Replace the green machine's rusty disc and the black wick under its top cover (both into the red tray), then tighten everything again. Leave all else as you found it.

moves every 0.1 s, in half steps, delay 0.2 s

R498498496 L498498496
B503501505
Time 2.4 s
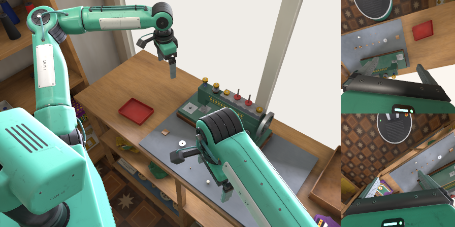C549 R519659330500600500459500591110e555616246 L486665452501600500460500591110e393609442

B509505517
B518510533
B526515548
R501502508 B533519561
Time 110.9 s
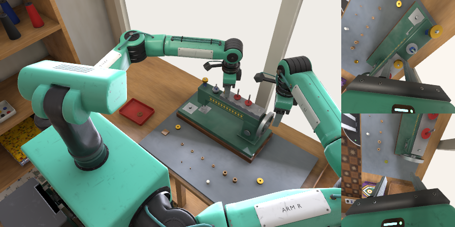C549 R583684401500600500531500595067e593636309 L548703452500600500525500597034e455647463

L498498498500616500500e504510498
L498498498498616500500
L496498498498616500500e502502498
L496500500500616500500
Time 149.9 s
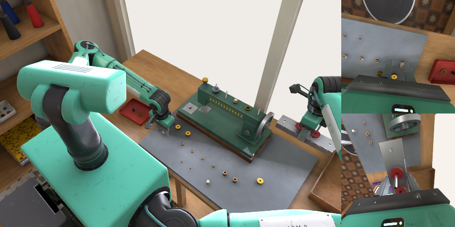C549 R604690385500600500566500575048e594640293 L479745430500600500425500566030e403664477

L570496411e620514474
L570496411
L572496411
L570494413
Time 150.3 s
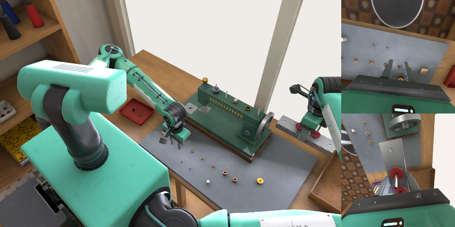C549 R604690385500600500566500575048e594640293 L494744412500600500425500566030e428669473

L572494411
L570496411e602508440
L570496411
L561504422
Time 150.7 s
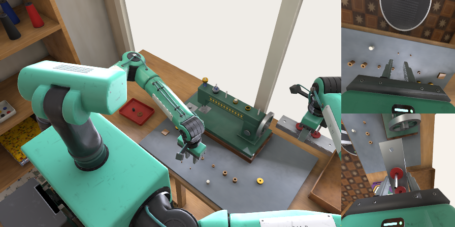C549 R604690385500600500566500575048e594640293 L510743393500600500425500566030e451672463

L545522440
L526532465
L511528487
L500518498
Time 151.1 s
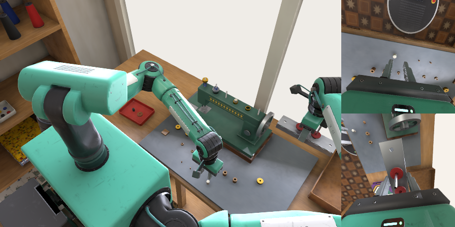C549 R604690385500600500566500575048e594640293 L523745377499600500425500566030e468675450

L496508500
hold
hold
hold
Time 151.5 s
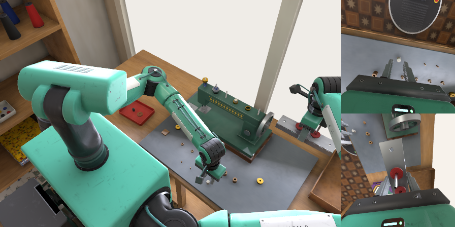C549 R604690385500600500566500575048e594640293 L524750375500600500425500566030e469678448

hold
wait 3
L494498501
hold
hold
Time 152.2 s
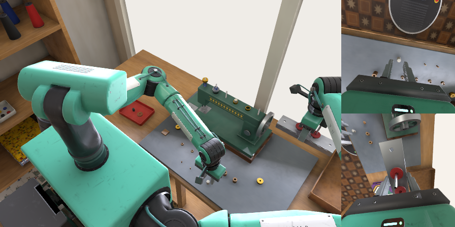C549 R604690385500600500566500575048e594640293 L524750375500600500425500566030e469678448

hold
L497506506
L497516510
L497524508
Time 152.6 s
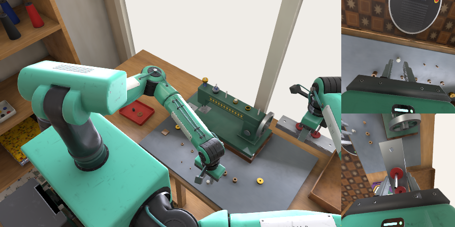C549 R604690385500600500566500575048e594640293 L524750375500600500425500566030e469678448

L498528502
L498526498
L498524498
L496514500
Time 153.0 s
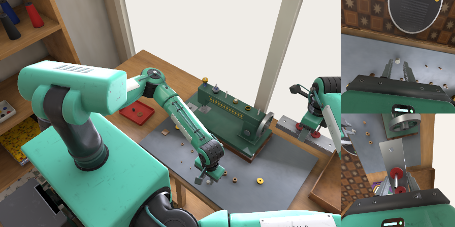C549 R604690385500600500566500575048e594640293 L524755377500600500425500566030e468681448

L496506500
hold
L498500500500500500470
L498498500
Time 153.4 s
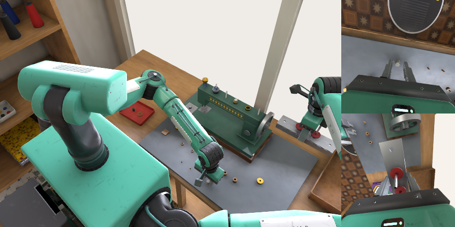C549 R604690385500600500566500575048e594640293 L524758377500600500425500566030e467683448

hold
hold
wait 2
L496490498e504488502
L496480498
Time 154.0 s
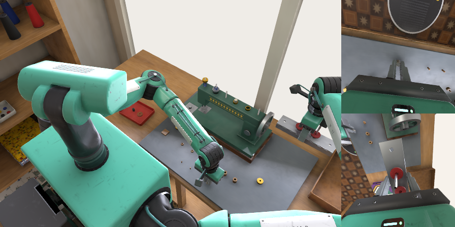C549 R604690385500600500566500575048e594640293 L524758377500600500425500566011e467683448

L498466498
L498454500
L500434504
L503418508
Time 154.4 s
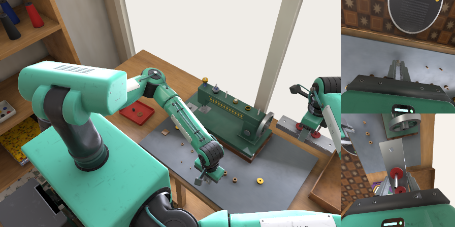C549 R604690385500600500566500575048e594640293 L524755377500600500425500566011e468680448

L512404519
L522402532e500440514
L534412548
L545424561
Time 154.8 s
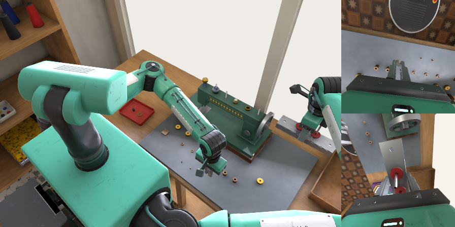C549 R604690385500600500566500575048e594640293 L525739379500600500425500566011e468672451

L553436572
L555444578
L558450580
L557450578e502470500
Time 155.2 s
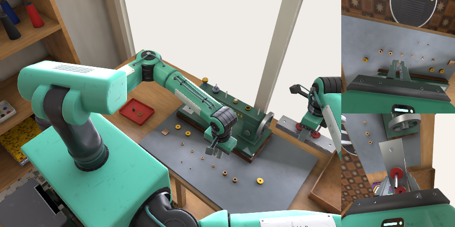C549 R604690385500600500566500575048e594640293 L535723390500600500425500566011e467662454

L557450578e507470495
L557450578e513470490
L555450578
L556448580
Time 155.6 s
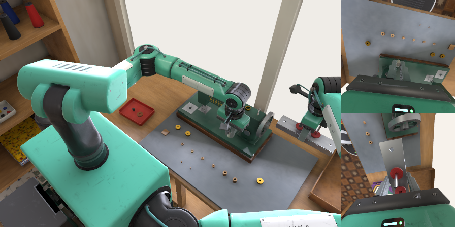C549 R604690385500600500566500575048e594639293 L547712407500600499425500566011e467656454

L555450578
L555454576
L546476563
L532502547
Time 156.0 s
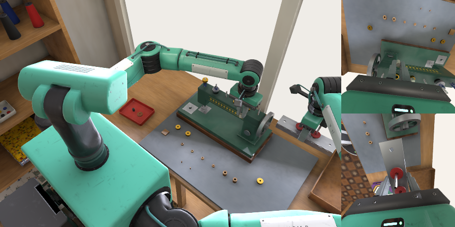C549 R604690385500600500566500575048e594640293 L560702423499600499425500567011e471651451

L515520524
L503522508e509508491
L496516498
L494506499
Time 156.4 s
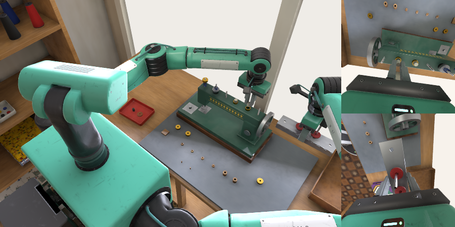C549 R604690385500600500566500575048e594640293 L568701434499600499425500566011e475651447

L496502498
hold
hold
hold
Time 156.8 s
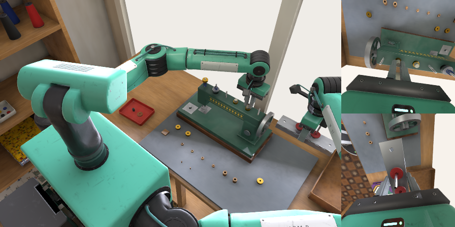C549 R604690385500600500566500575048e594639293 L568704434500600500425500566011e475651447

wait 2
L496500502
L496504504
L496506504
L496504502502500498500
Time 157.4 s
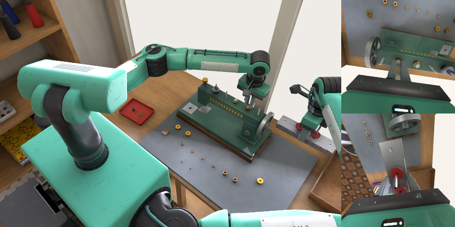C549 R604690385500600500566500575048e594639293 L568704434500600500425500566011e475651447

L496504500
hold
L496502500
hold
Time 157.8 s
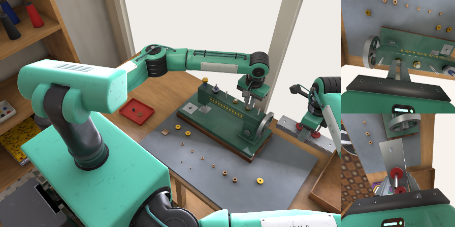C549 R604690385500600500566500575048e594639293 L568705434501600500425500566011e475652447

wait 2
L496502498
L496506498
L496508498
L496508498
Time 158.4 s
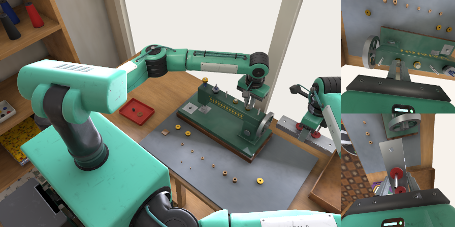C549 R604690385500600500566500575048e594639293 L568706434501600500425500566011e475652447

L496510498
L496510498
hold
hold
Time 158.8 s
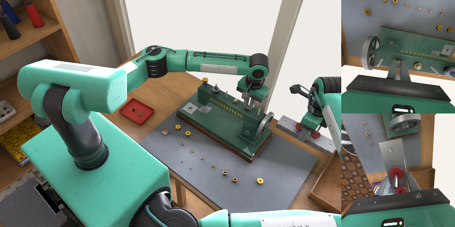C549 R604690385500600500566500575048e594639293 L568707434501600501425500566011e475653447

hold
L496504498
L496500498
L496498498
L496496498
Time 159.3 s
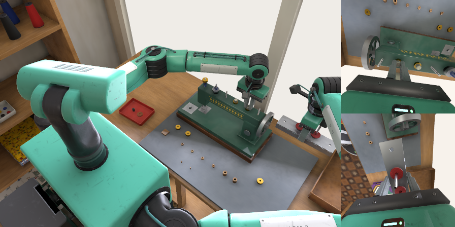C549 R604690385500600500566500575048e594639293 L568707434501600500425500566011e475653447

hold
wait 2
L496496498500500500519
hold
hold
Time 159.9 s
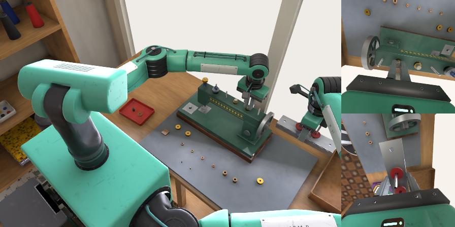C549 R604690385500600500566500575048e594639293 L568707434501600501425500566011e475653447

hold
L496496500
L496492500
L496486500
L496478498
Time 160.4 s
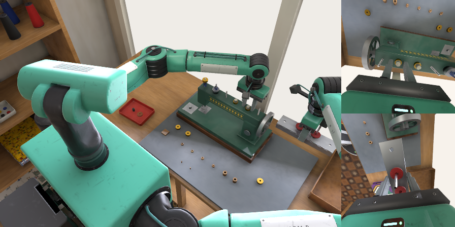C549 R604690385500600500566500575048e594639293 L568707434500600501425500566030e475653447

R492496503 L492470499500500500510
R480496518 L468464502500504500500
R464496540 L438462507500506500500e455480542
R445494565 L409474513498506500500e432486558
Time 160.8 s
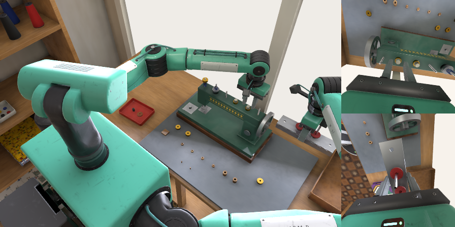C549 R604690385500600500566500575048e594639293 L568703434500600500425500566036e475651447

R431494583e490492586 L387490513498508500500e415498568
R426496589 L379502512498508500500e405506566
R426494589 L378502510500508500500
R425498585 L380508508500508502500
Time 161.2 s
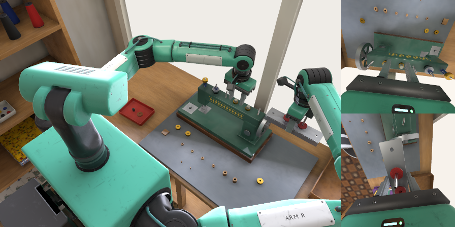C549 R593690400500600500566500575048e593637309 L549698437501600500429500571040e455648463

R429496585 L382514508498508502500
R428496587 L386532509498508502500
R426498587 L394552510498508502500
R426500589e453496600 L408574509500508502500e422536519
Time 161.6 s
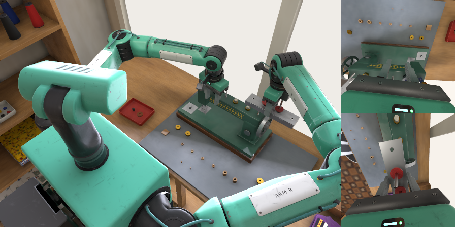C549 R580690416500600500566500575048e589637324 L528700439501600501433500574040e439650470

R431506583 L428590504500506500500e439538513
R450528558 L452602502500508500500
R471550532 L470610500498508502500
R491538511 L488612497500508502500
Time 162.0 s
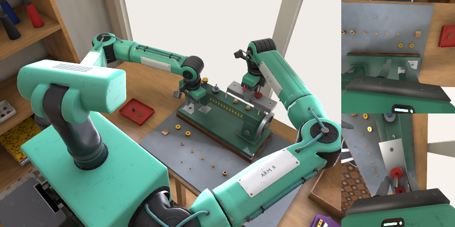C549 R566690435500600499566501575048e581636343 L509714441501600501437500577040e423657475

R498514500 L496614496500508500500
L498602496500508500500
R499496494 L498584496500506500500e511540491
R498508496 L500556496502504500500e509522495
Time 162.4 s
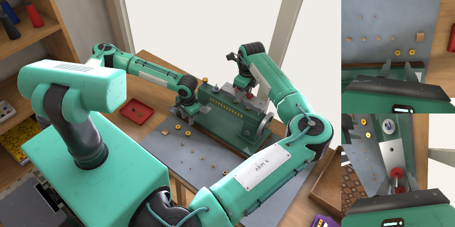C549 R562698440500600500566500575048e578640348 L505738441500600500441500581040e419669475

R500522496 L500532498
R500522498 L500512498
R500510498 L500502498
hold
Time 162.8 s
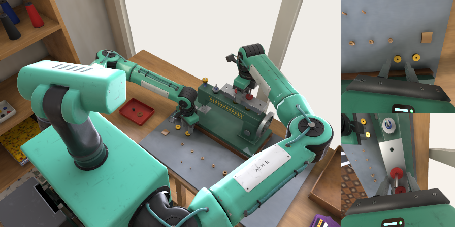C549 R562700439500600500566500575048e578642348 L505751441500600500444500583040e421675474

hold
hold
hold
hold
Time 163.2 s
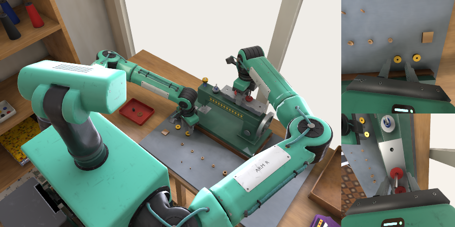C549 R562702439500600500566500575048e578642348 L505752441500600500444500583040e421675474

hold
R502498496 L502498498
hold
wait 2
R498500496 L500520498
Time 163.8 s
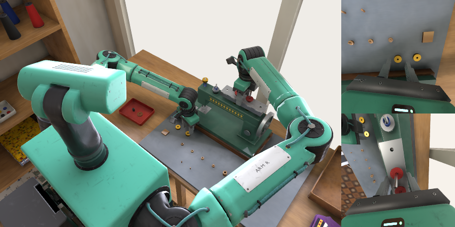C549 R562702439500600500566500575048e579642348 L506752441500600500444500583040e421675473

R498502496 L500540498
R500506498 L500544496
R500508498 L500528498
L500516498
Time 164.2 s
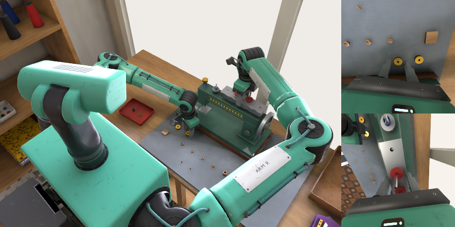C549 R562703439500600500566500575048e579643347 L506757441500600500444500583040e422677473

L500504498500500498500
hold
L498498498
hold
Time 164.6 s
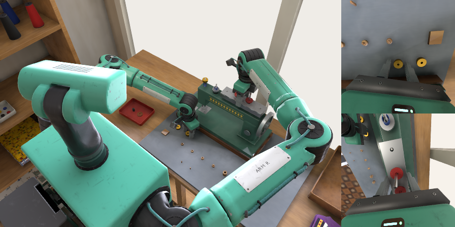C549 R562704439500600500566500575048e579644348 L506760441500600500444500583040e422680472

L500498498500500500460
L500498498
hold
hold
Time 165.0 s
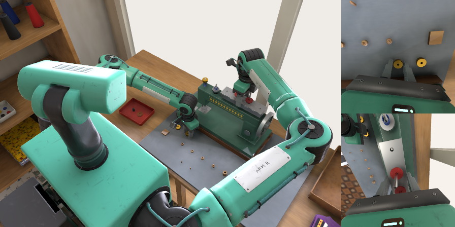C549 R562704439500600500566500575048e579644348 L506760441501600500444500583023e421680472

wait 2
R498500496
R498506496
R500514498
R500516498
R500514498
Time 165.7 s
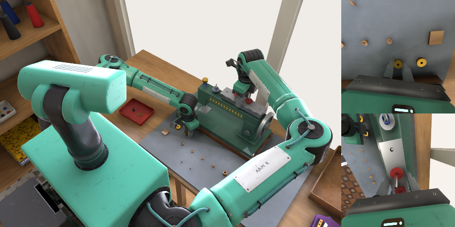C549 R562706439500600500566500575048e579644348 L506760441501600500444500583023e422680472

R498510496
hold
hold
R500500498
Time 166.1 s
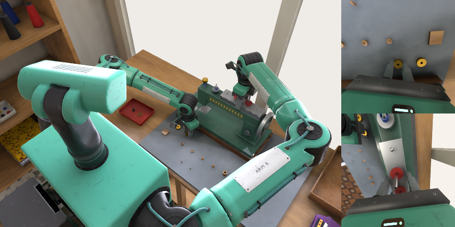C549 R562708439500600500566500575048e579646348 L506760441501600500444500583023e422680472

hold
R500502498500498500520
hold
R500500498500500500500
hold
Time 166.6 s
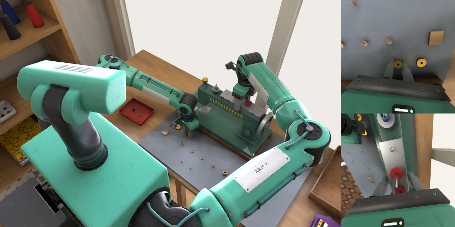C549 R562709439500600500566500576067e579646348 L506760441501600500444500583023e422680472

hold
R498490498 L498494498
R498484498 L498488498
R500474498 L500480498
R500466496 L500474498
